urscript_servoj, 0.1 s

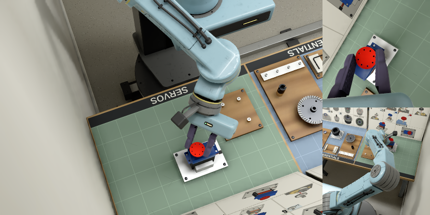R joints 69 47 75 121 -125 74 -90, 549 -216 100, 48 -48 -73, -74 -67 -5, 32. Torso joints 446. Camera 825 -356 965, -40 11 -91, 35 94 -4
servoj([1.2045, 0.8223, 1.3155, 2.1099, -2.1863, 1.2838, -1.5732])
rq_move(140)
set_torso([0.446])

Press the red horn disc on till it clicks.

servoj([1.2005, 0.8264, 1.3079, 2.1133, -2.1958, 1.2836, -1.5648])
rq_move(254)
